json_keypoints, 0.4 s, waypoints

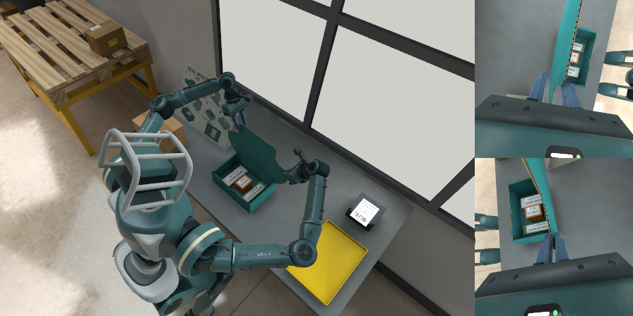R 534 -177 197, 1 64 -77, 100 -2 0, 7. L 550 94 281, -3 -42 -91, -100 3 2, 30. Base. Camera -117 -547 1234, 43 43 -79, 70 -71 -1
{"right": {"points": [532.8, -253.9, 289.4, 520.3, -176.8, 197.2, 547.8, -177.4, 197.1]}, "left": {"points": [553.8, 144.2, 389.8, 524.9, 94.8, 281.3, 575.1, 93.1, 280.4]}, "base": [0.0, 0.0, 0.000]}

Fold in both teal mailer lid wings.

{"right": {"points": [532.8, -253.9, 289.3, 523.9, -176.6, 197.4, 543.9, -177.0, 197.3]}, "left": {"points": [519.3, 103.1, 384.6, 525.1, 53.0, 274.8, 553.2, 52.1, 280.4]}}
